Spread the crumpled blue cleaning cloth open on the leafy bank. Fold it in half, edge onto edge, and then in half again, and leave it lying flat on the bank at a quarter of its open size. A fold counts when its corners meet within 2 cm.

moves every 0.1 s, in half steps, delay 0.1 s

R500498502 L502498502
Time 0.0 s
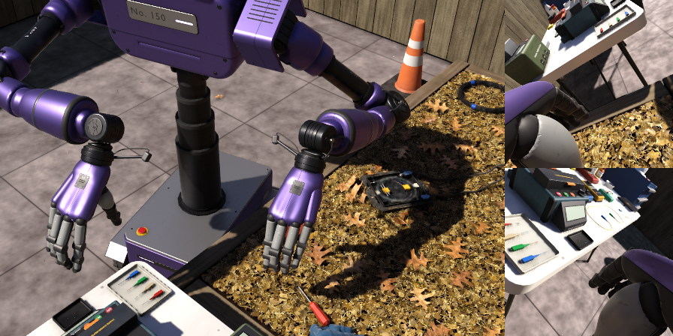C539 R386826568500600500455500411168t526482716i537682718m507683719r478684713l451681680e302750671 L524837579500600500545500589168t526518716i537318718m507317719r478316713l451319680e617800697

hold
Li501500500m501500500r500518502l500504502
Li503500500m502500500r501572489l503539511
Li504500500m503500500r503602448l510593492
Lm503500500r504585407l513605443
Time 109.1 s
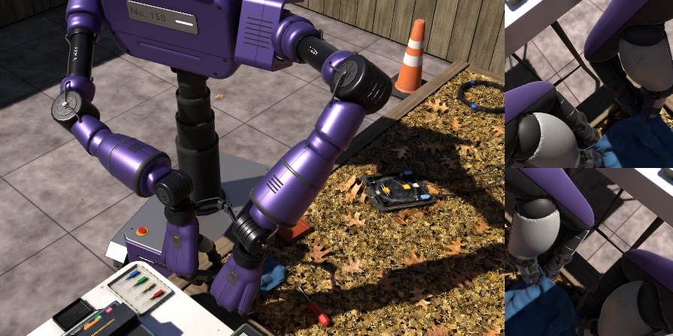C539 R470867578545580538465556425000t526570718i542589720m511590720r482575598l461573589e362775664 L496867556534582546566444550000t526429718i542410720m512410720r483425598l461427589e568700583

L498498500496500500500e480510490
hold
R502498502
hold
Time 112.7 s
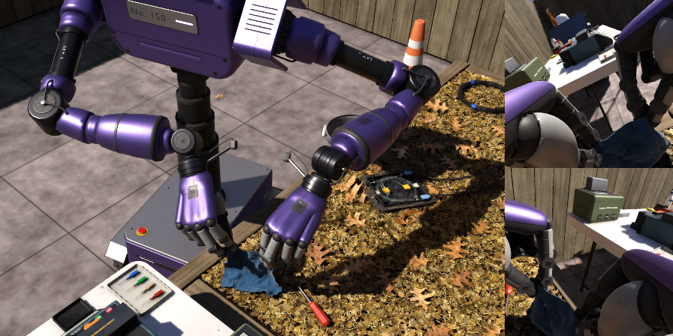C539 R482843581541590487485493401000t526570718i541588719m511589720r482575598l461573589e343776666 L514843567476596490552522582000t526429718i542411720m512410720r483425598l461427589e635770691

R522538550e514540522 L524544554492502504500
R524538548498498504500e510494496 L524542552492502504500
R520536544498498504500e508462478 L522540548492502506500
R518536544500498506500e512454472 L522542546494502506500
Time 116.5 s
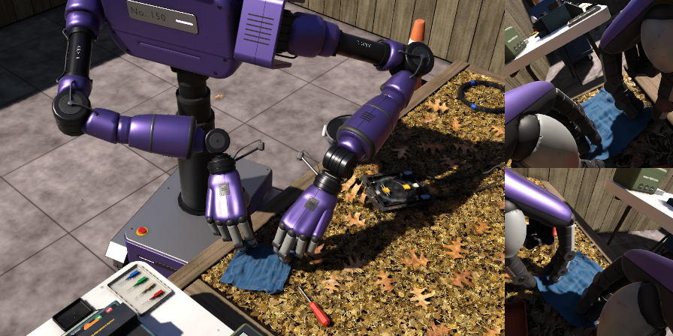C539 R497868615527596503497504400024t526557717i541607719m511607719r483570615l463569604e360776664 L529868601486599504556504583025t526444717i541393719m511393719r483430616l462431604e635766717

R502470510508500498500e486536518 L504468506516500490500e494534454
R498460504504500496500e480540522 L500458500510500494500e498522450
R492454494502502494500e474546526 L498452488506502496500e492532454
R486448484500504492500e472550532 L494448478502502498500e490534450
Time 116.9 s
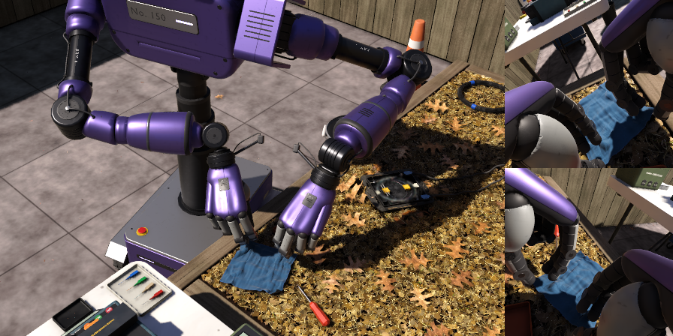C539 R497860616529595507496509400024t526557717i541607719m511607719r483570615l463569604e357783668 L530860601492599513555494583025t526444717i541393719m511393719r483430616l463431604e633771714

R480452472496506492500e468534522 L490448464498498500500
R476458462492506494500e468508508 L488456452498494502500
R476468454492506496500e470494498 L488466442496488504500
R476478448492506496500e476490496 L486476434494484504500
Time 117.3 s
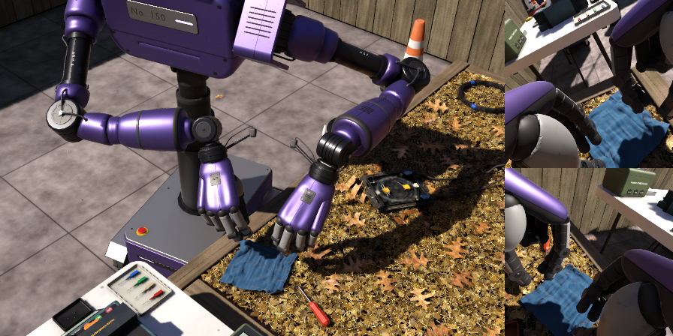C539 R492851609533594503493506400024t526557717i541607719m511607719r483570615l463569604e353787671 L528851593491599512552495585025t526444717i541393719m511393719r483430616l463431604e632775709

R476486450494506498500e480492496 L488486434494482502500
R478490454494506500500e484494498 L488488436494482502500
R482492464494504500500e488496498 L490490450494486502500
R488494476494502500500e490498500 L494492466492490502500
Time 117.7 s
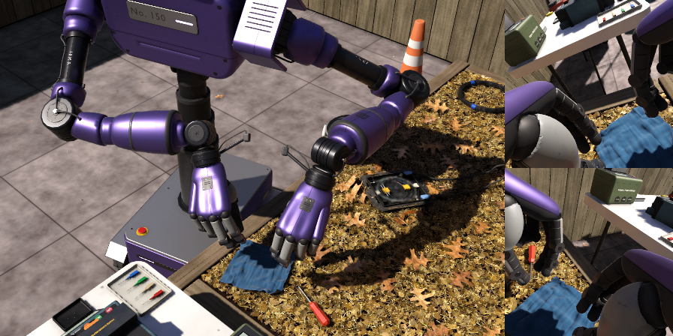C539 R488849598534594499489503401024t526557717i541607719m511607719r483570615l463569604e350785670 L525849579488599509541497591025t526444717i541393719m511393719r483430616l463431604e630780697

R492496486 L498496480494494502500
R498498496496502500500
hold
L500498504
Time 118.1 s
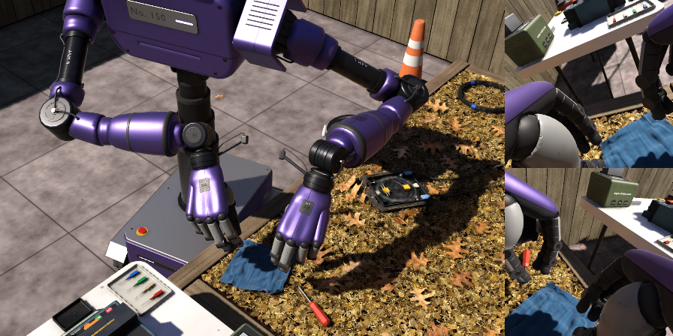C539 R486848595535594496489500401024t526557717i541607719m511607719r483570615l463569604e349784669 L524848575488599507537499593025t526444717i541393719m511393719r483430616l463431604e629782694

hold
R500498502
Rt500497500i500503500m500503500 L500500502
R502504504500502502500t500489500i500511500m500511500 L498504502498498500500
R504510508 L494510500496496498500
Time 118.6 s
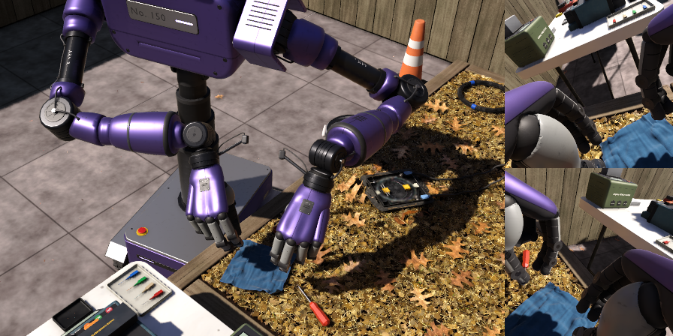C539 R486848595534594496488500401025t526556717i541608719m511608719r483570615l463569604e349784669 L524848575487599506537499593025t526444717i541393719m511393719r483430616l463431604e629783695

R510524516498506506500 L488524500496492494500
R512534520496508508500 L482534500494488492500
R516546524496510508500 L478544500492484490500
R518550528496512510500 L474550498492484490500
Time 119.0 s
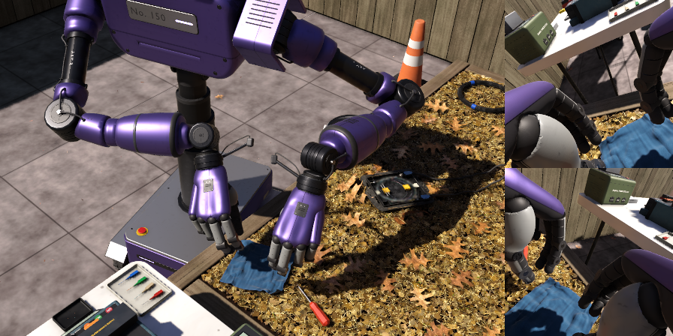C539 R487853597531595493484498401046t526546717i541618719m511618719r483570615l463569604e353786670 L522853574491600503532500595025t526444717i541393719m511393719r483430616l463431604e626788694

R514550526498510510500e538506502 L474548498494486490500
R512544518498508506500e526492496 L480542500494490492500
R506538508500504504500e514490494 L488536502
R504532506e506496496 L496532502498500500500
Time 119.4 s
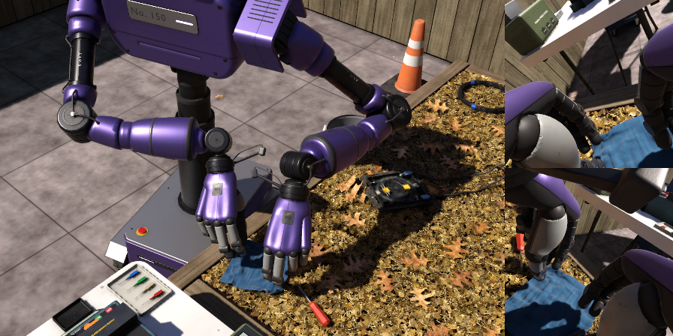C539 R490865602525596488476494403046t526546717i541618719m511618719r483570615l463569604e362787671 L517865573500600497520503598025t526444717i541393719m511393719r483430616l463431604e615802694

R500528504e498498498 L502530502
R498522500e496498500 L502524502
R498514502e496500500 L500514502
R500510502e496502500 L502510502
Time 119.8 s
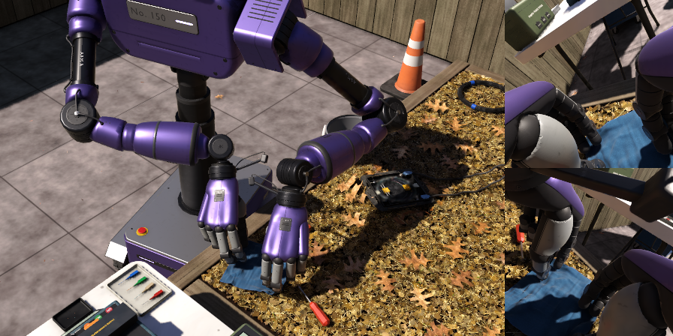C539 R490870602524596489476495403046t526546717i541618719m511618719r483570615l463569604e363787670 L517870573500600497520503598025t526444717i541393719m511393719r483430616l463431604e614803695

L502506502
R500504502
Lt500500501
hold
Rt500496501i500503500m500504501 Lt500503501i500497500m500497500
Rt500491501i500507500m500509501 L502504500t500513500i500488500m500488500
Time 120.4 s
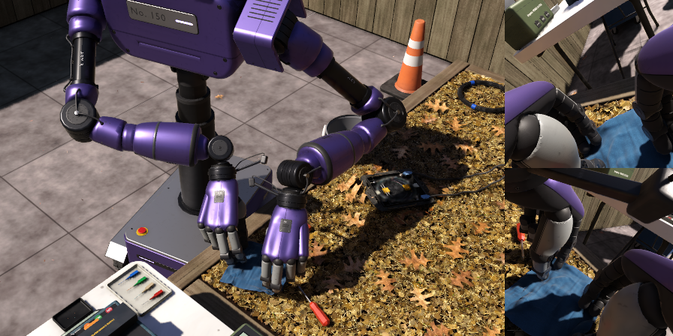C539 R490871602524596489477495403046t526546717i541618719m511618719r483570615l463569604e363787670 L517871573499600497521503598024t526443718i541393719m511393719r483430616l463431604e614803695

R500504504t501490501m500510501 L500504498t500521500i500484500m500484500
R502504506t500489501m500509501 L500502496t500523500
R502504508t500490500 L500502494t500520500
R502504508 L498502490500500500500t500513500
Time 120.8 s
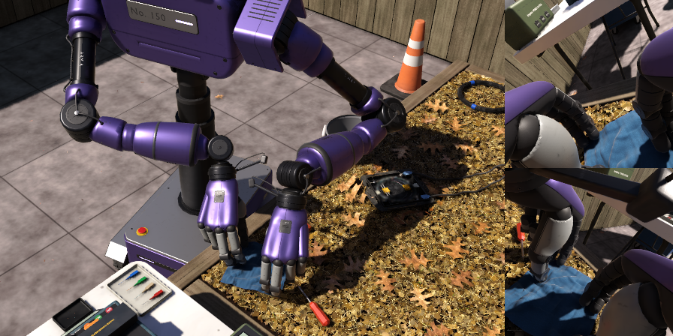C539 R490871603524596489477495403059t527541718i541625719m511627719r483570615l463569604e363787670 L517872572499600497521503598058t526461717i541377719m511377719r483430616l463431604e614804694

R502504508t499493500m499502500 L498502490
R502504508m499503500 L500502492500500500500t500499501i500501500m500501500
Rt500504500i500498500m500498499r500500499l500500499 L500502496t501489500i500503499m500503499r500500497l500500498
R502504506t500511499i500495499m500493499r500500495l500500496 Lt501481498i499506499m500506498r500500495l501500496
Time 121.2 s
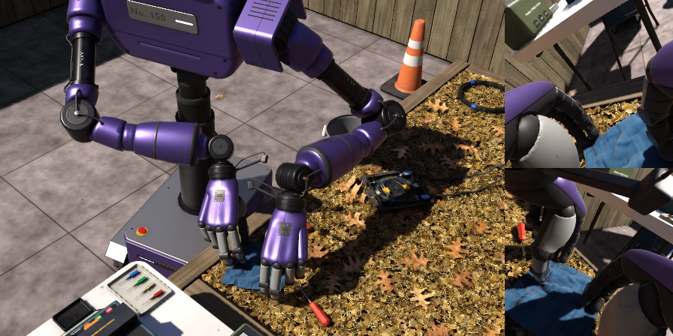C539 R490871603524596489477495403065t527536717i541625719m511630719r483570615l463569604e363787670 L516872570500600498521502598066t526469717i541376719m511376719r483430616l463431604e613804691

Rt500517498i499493499m500490498l501501495 L502502498t502477497i499507499m500507498r500500495l501499496
R500504500500502500500r500500495l502501496 Lt501486498r500500495l501499496
Rt500507499i500496500m500495499r500501495l501501496 Lt500496500m500502500r500500495l501499496
Rt500499500i500499500m500497500r500501495l501501496 Lt499502501m500501501r500499495l501499496
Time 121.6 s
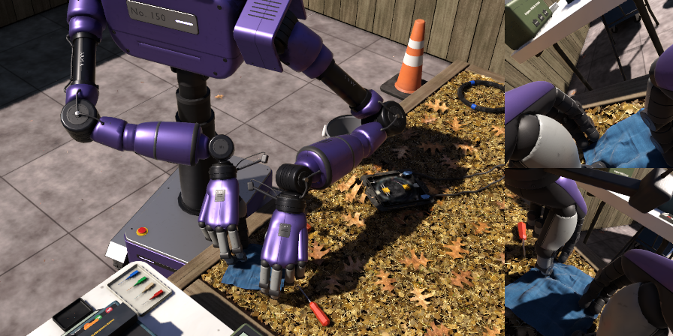C539 R491871604524596489476495403043t527551716i541619718m511623718r483570610l463570600e363787670 L516872569500600498521502598038t528448715i541384718m511384717r483430610l463430599e613804691

R502500504t499486502i501507501m500504502r500500504l500498505 L500496502t499505502i501499501m500500502r500499495l501499496
R502494504502500500500r500500504l500498507e494508506 L502492502m500500501r500499495l500499496
R500484502504500500500m500505503r500500504e492514510 L502482502502500502500i501500500r499498497l500499498
R500472500504500500500t500496501m500503501r500500504e490518512 L502470502504502504500i500502500m500501500r499498501l500500501
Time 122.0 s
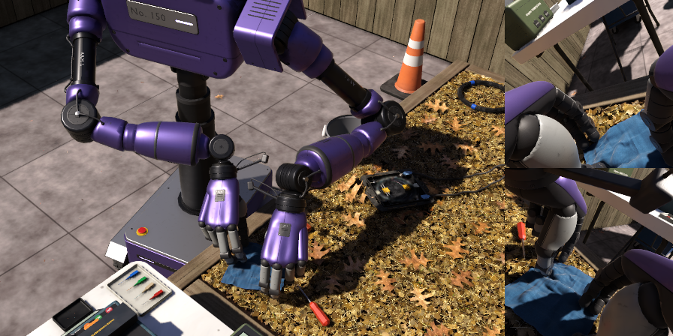C539 R491871604524597490476496403058t526541717i541624719m511625719r483571612l463568603e363789671 L517871569499600498520502598042t527452717i541383719m511384719r483429603l463429593e614804691

R500464498504500498500m500500499e490516510 L504464504504506504500t500507500i500494500m500493500r500501508l500502507
R498462492m500499499e492510506 L510462514504510504500t500508501i500492501m500492501r500501507
R494464482e492498500 L516464524504516506500l500501504
R494470476500502500500 L522472534504524506500i500498500m500498500r500500504l500500503
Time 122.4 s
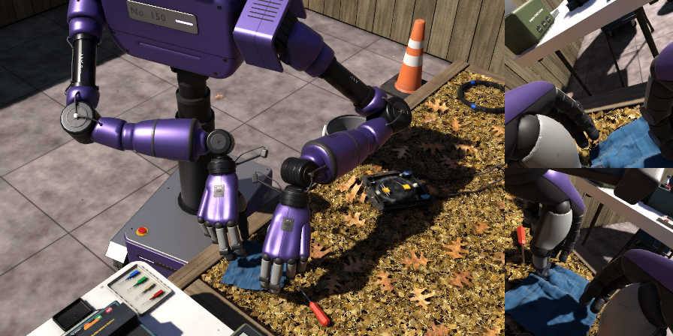C539 R490864603525597492476499403061t526538718i542625719m511626719r483570615l463568604e363790672 L517865571497600500525501597052t526457717i541379719m511378719r483429610l462431599e618799690

R494476472498502500500 L524478538504530506500t500501500l501500503
R494482472496502500500 L522484538504528506500r500500504l501500503
R492486476 L518488532504524506500r500500503l501501502
R494490486496502500500 L512492522502516504500l501501502
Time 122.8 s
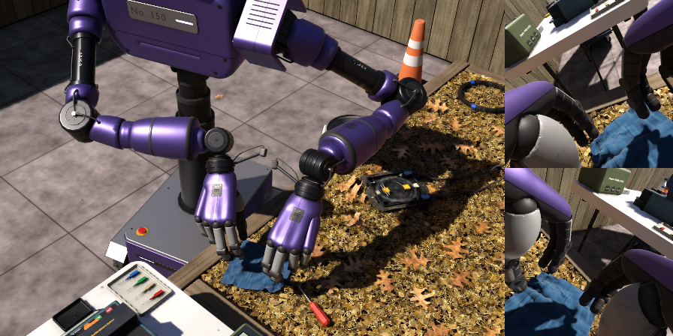C539 R489859597524597492475498403061t526538718i542625719m511626719r483570615l463568604e363787671 L521859578492600503544500590057t526460718i542377719m511376719r483429614l462431602e629782695

R498494492 L508494512502508502500
hold
hold
hold
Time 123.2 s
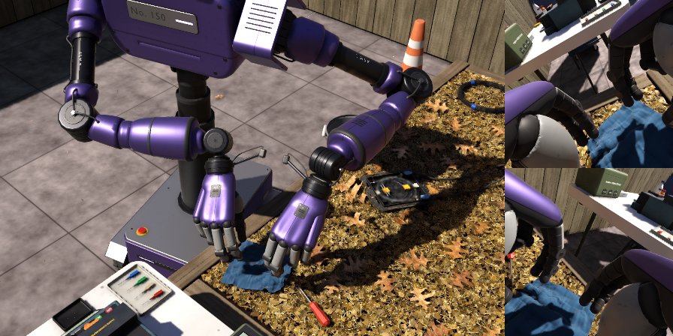C539 R488858594524597490474497403061t526538718i542625719m511626719r483570615l463568604e363786670 L523858581491599505551501586057t526460718i542377719m511376719r483429616l463432604e632777696

R500498502
L502500502
L500504498500498498500
L496510494498496494500
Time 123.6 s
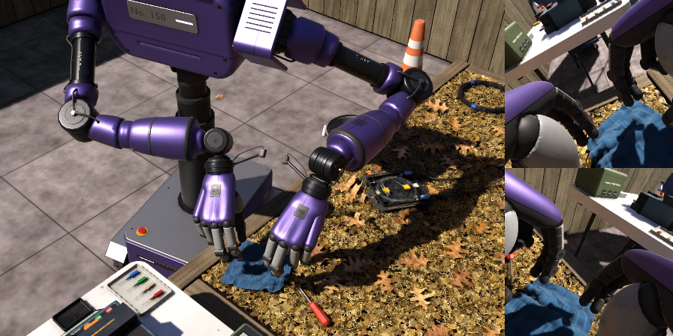C539 R488858594524596490474496403061t526538718i542625719m511626719r483570615l463568604e363786670 L523858581491599505551500586057t526460718i542377719m511376719r483429616l463432604e632777696

L492518488496494492500
L492524484494492490500e480536456
L492528484492492490500e478538462
L494528488494494494500e478536470
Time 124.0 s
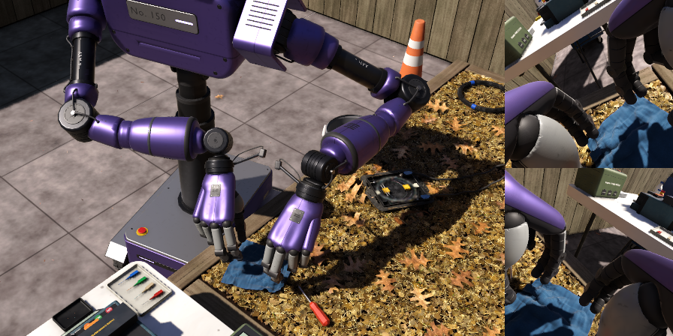C539 R488858594524596490474496403061t526538718i542625719m511626719r483570615l463568604e363787670 L522862578497600503547499588057t526460718i542377719m511376719r483429616l463432604e629782692

R500498502 L496528496496498498500
L500528500
L500526502498500500500
L500520502
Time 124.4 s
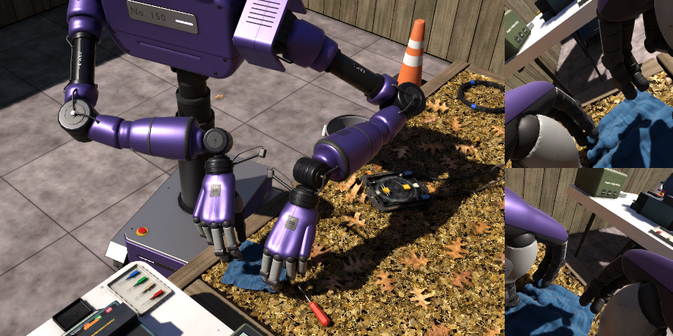C539 R488858594524596490474496403061t526538718i542625719m511626719r483570615l463568604e362787670 L521869576500600501544499590057t526460718i542377719m511376719r483429616l463432604e626787691

L502514504
L502506504498500502500
L502504504
hold
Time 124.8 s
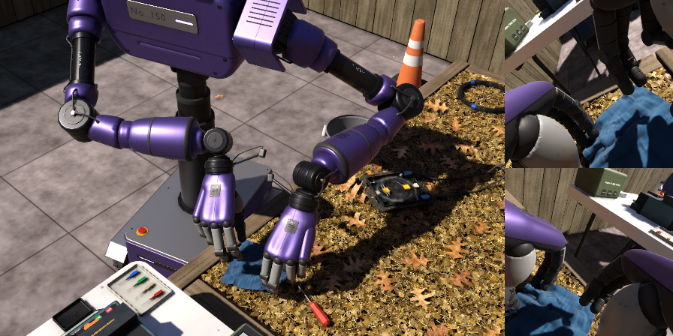C539 R488858594524596490474496403061t526538718i542625719m511626719r483570615l463568604e362787670 L521872576500600500544500590057t526460718i542377719m511377719r483429616l463432604e625788692

hold
L500504502t500507499i500492500m500492500
L500504500t500518499i500482500m500482500
Lt500520499i500480500m500480500
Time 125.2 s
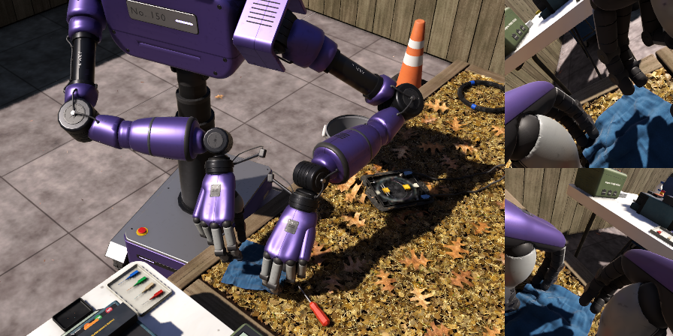C539 R488858594524596490474496403061t526538718i542625719m511626719r483570615l463568604e362787670 L521872576500600500544500590063t526463717i541374719m511373719r483429616l463432604e625788692

L500504498t500516500i500482500m500484500
L500502496t500504500i500489500m500490500
L498502496t500500501m500494501
Lt500492501i500502501m500499501r500500499
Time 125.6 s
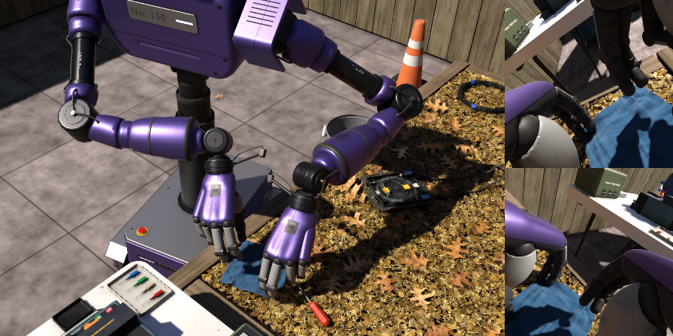C539 R488858594524596490474496403061t526538718i542625719m511626719r483570615l463568604e362787670 L521872575500600500544500590098t526479717i541355719m511356718r483429616l463432604e625789691

L500502498500498500500t501485500i500507500m500505500r499500495l500499496
Lt501480499i500511500m500508500l501499495
L502500502t501482498i500510499m500508499r500500495
L502492504i500508500m500506500r500499495l501499496
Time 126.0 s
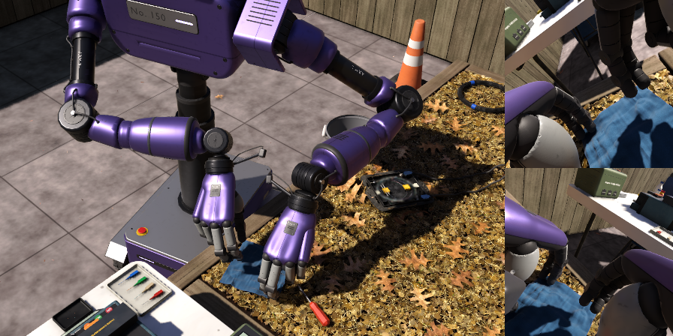C539 R488858594524596490474496403061t526538718i542625719m511626719r483570615l463568604e362787670 L520872574500600500543500590076t527464717i541362719m511361718r482430611l463431600e625789690

L502482504t500496500i500506500m500505500r500499495l501499496
L500476502t499516502i500497501m500498501r500500504l500502505
L500482502t499518502i500494501m500495501r500502506l501503505
L502490500i500494500m500495501l501502505
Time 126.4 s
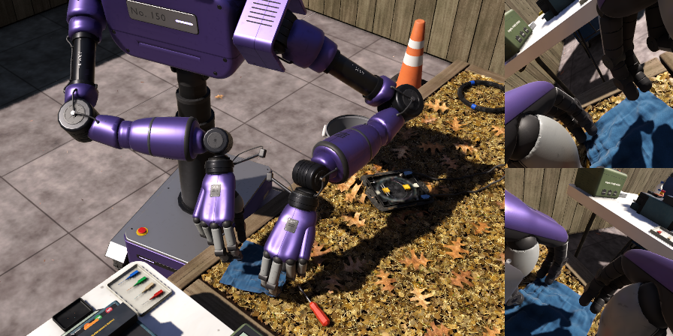C539 R488858594524596490474496403061t526538718i542625719m511626719r483570615l463568604e362787670 L520868574500600500543500590074t526465718i541366720m511365719r483430610l463432600e625788691

L502496500t500505500r500500503l500500503
L500498502l500499502
hold
Rt500505500i500496500m500496500 Lt500494500i500504500m500504500
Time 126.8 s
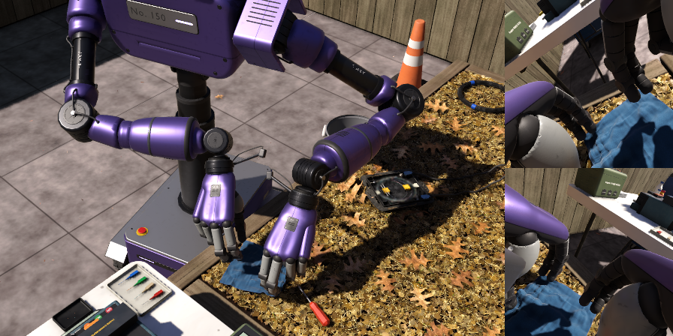C539 R488858594524596490474496403061t526538718i542625719m511626719r483570615l463568604e362787670 L520868574500600500543500590087t526474718i541362719m511361719r483430615l463432604e625788690

Rt500506500m500495500 L502496504500502500500t500487500i500512500m500512500
R500500502i500495500m500495500 L502494506500502502500i500512500m500512500
Rt500505500i500495500m500495500 L504490508502502504500t500489500i500512500m500512500
R500502502t500500499i500501500m501500500 L506486510502504504500t500490500i500512500m500512500
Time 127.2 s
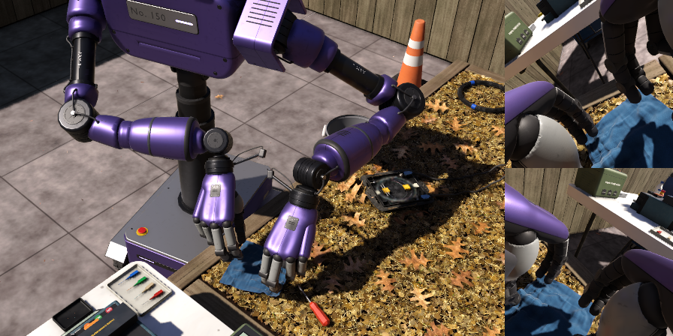C539 R488858594524596490474496403048t526545718i542619719m511620719r483570615l463568604e362787670 L521867575499600500545500590060t526461718i541375719m511374719r483430615l463432604e626786691

R502502502t500504499i500499500m500498500r500500499l500500499 L508484514502506504500t500491500i500505500m500505500
R500502502t500502500i500498500m500497500r500500501l500500501 L508482516502506504500t500497500i500505500m500505500
R500502502t500505499m499497499r500500499l501500499 L508482516504504504500i500501500m500501500
R500504502t501510498i499494499m500495498r500500495l501501496 L508480516504504504500t500497499i500504500m500504499r500499499l500500499
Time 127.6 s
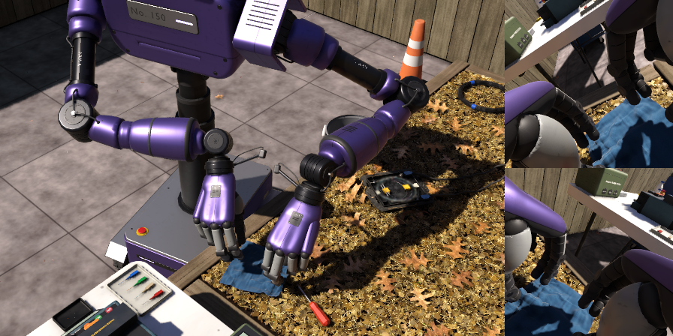C539 R488859594524597490474496403043t527548717i542617719m511617719r483570615l462568604e363787670 L522864577496600501548501588046t526454718i541382719m511382720r483430615l463432604e629782693

Rt500500501i500499500m500499500r500500501l501500500 L506482514504504504500t500498500i500501500m500501500r500500501l501500500
R502500502t500500501i500499499m500499500r500500501l500500501 L506484512504504504500t500495499i500502499m500503499r500500499l501500499
R500500500t499494501i500502500m500502501r499500503l500500503 L504490508502504502500t500500501i500499500m500500501r500500501l500500501
Ri500501501l500500501 L504494506502502502500t500501500
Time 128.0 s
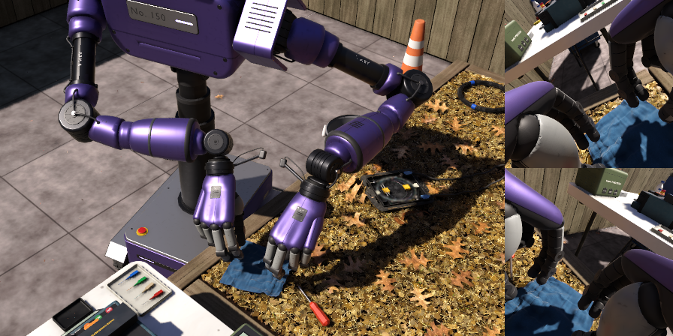C539 R488859594524597490474496403038t527550717i541615719m511615718r483570615l463568603e363787670 L523860580493600504551501586040t526451717i541385719m511385719r483430615l463432604e632777695

R500500502i500501501 Lm500499500
Rr500500501
Ll501500500
hold
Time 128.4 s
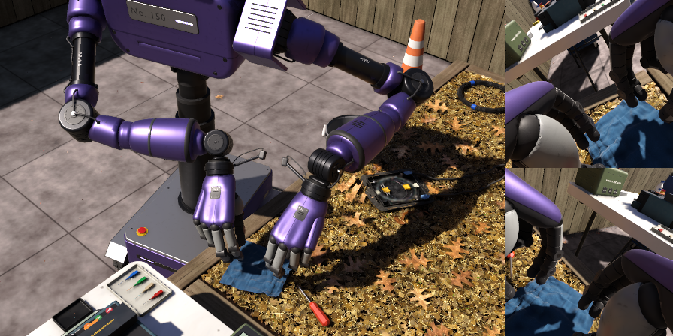C539 R488860594524596490474496403042t526547717i541616719m511616719r482570615l462568604e363787670 L523860580492600504551500586043t526453718i541384719m511384719r483430616l462432605e632776695

hold
R500502502 L500502502
R500506502 L500506502
R500512500 L500512500e498504470
R502516500 L500518500e496508472
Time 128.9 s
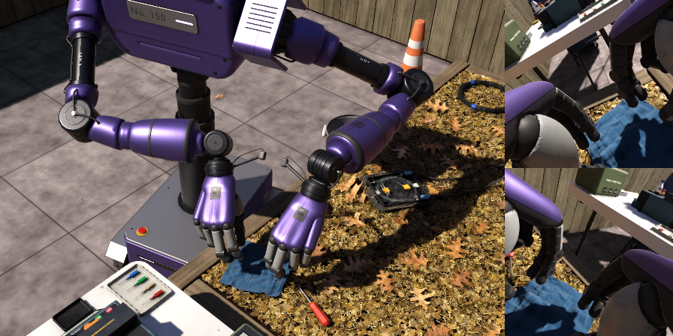C539 R488861594524597490474496403042t526548717i541616719m511616719r482570616l463568604e363787671 L523861580492600504551500586043t526453718i541384719m511384719r483430616l463432605e632777695

R502522500 L500522500498500500500e492514476
R502526502498502500500e500502500 L500526498498498502500e490518482
R500526500e500496498 L500526498498498502500e490520484
R500526500e500496498 L500526498496498502500e488522484
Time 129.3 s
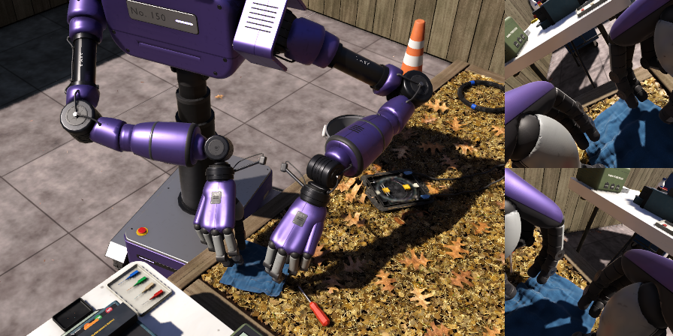C539 R488865594524597490474496404042t526548717i541616719m511616719r482570616l463568604e363788671 L523866580492600504551500586043t526453718i541384719m511384719r483430616l463432605e631778694

R500522500498500500500e500498498 L500522500e488520486
R500518502e502500498 L500520500
R500512500e502500500 L500512500
R500508500e502500500 L500508502
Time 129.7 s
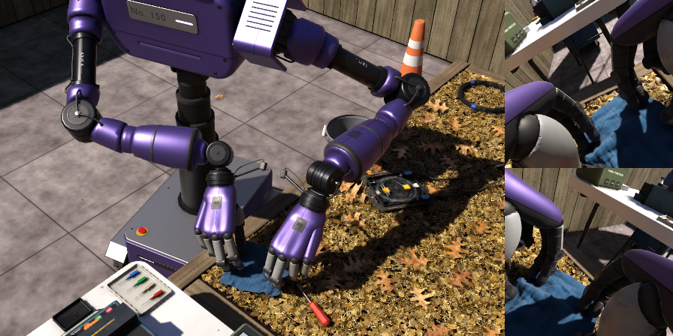C539 R488871594524596488473495404042t526547717i541616719m511616719r482570616l463568604e364787671 L523871579492600503550502586043t526453718i541384719m511384719r483430616l463432605e630781695

Ri500499500
Rt501503500i500498500m500499500r500501498l501500498 L502504502t500499500
Rt501506499i500497499m500498500r500500495l501501495
Ri500497499r500500495 Lt501499500
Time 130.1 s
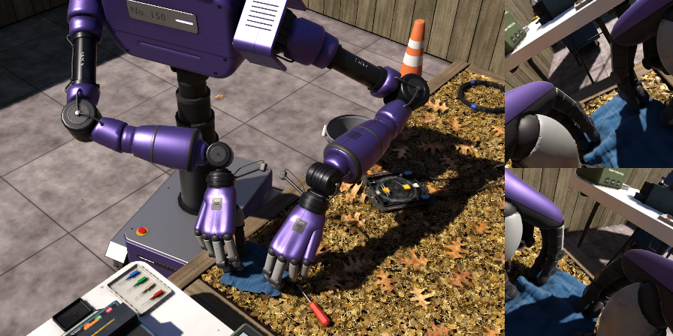C539 R488871593524596488473495404041t526548717i541614719m511616719r483570614l463569603e364787670 L522872579492600503550502586043t526453717i541384719m511384719r483430616l463432605e630781695

Rr500500495l501501496 Lm500500501
Rt500506499i500497500m500497500r500501495l501501496 Lt500495500i500505500m500504500
R502504502502502500500t500511498i499495499m500494499r500501495l501501496
Rt500511498i499494499r500501495l501501496 L502504502500498500500i500505500m500505500
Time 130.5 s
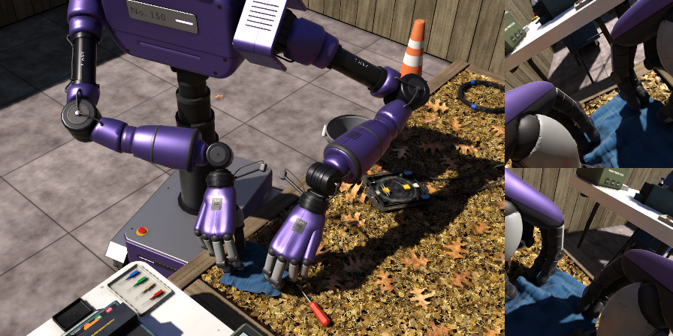C539 R488871593524596488473494404031t527555716i541611719m511614718r483571608l463570597e365787670 L522872579492600503550502586040t526452718i541386719m511386719r483430616l463432605e630781695

R502504504504500500500t501508498i499495499m499493498r500501495l500501496e498512506 L502504502502498500500t501500500i500505500m500504500
Rt500505499i500496500m499493499r500501495l500501496e496514508 L500504500t500501500i500505500m500504500
Ri500497499r499501496l500501496 Li500505500m500504500
Rt500503500i500497500m500495500r499502497l500501497 L502504504i500505500m500504501
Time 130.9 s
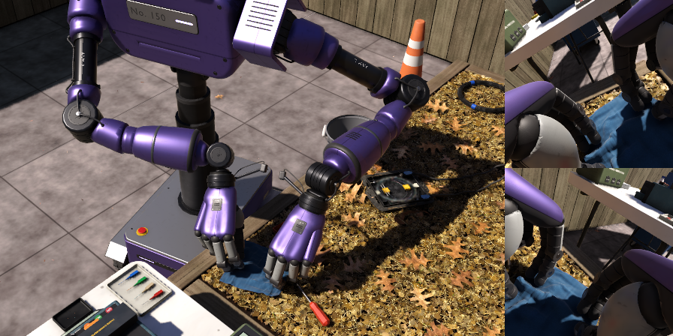C539 R488872593523597489473496404014t528566714i540604718m511608717r483572601l462572592e365788671 L522872578492600504550501587034t526452718i541393719m511390719r483430616l463432605e629781694

Rt500503500i500497500m500495500r499502498l500501498 Li500505500m500504501
Rt500503499m500495499r500502498 L502504504500500500500i500505500m500505500
Rt500503499i500497499m500495499r500503498 Li500505500m500500499
Rt500503499i500497499m500496499 Li500505500m500499500
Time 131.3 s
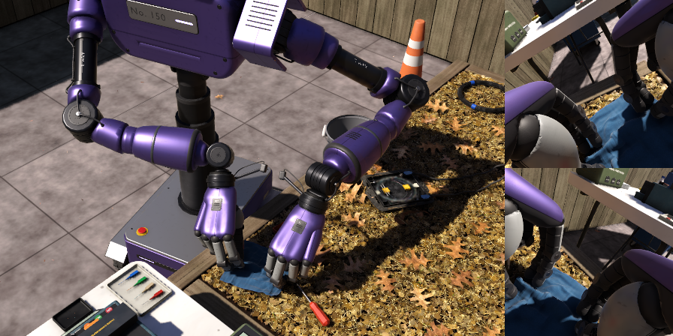C539 R488872593523597489473496404008t528569714i540601717m511604717r483573599l462573590e365788671 L522871578492600503550501587030t526452718i541398720m511393720r483430616l463432605e629781694

Rt500502500 Li500505500
Li500506500
R500498502500500500500t500501500i500499500m500498500 L502498502500500500500i500506500
Rt500502500m500497500 Li500506500
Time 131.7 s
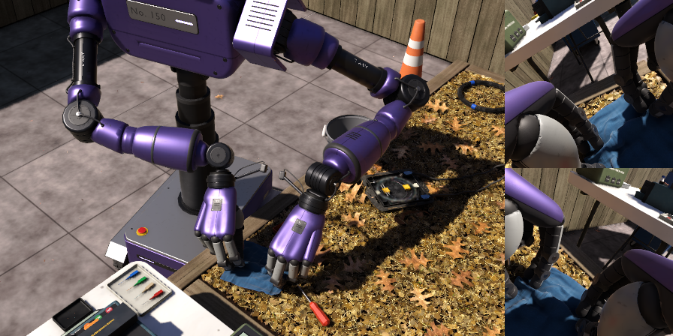C539 R488872593523597489473496404002t528572713i540598717m511601716r483575598l462573589e365788671 L522872578492600503550501587026t526451718i542405720m511393719r483430616l463432605e630781694

Ri500498500 Li500506500
Rt500502500 Lt501494499i500502499m500501499r499500499l500500499
Rt500502500i500498500m500498500 Lt501492499i499501499m500503500r499499496l500499496
Rt499497501i500500501m500500501r499501499l500501499 Lt501488498i499502498m500505499r500500495l501500495
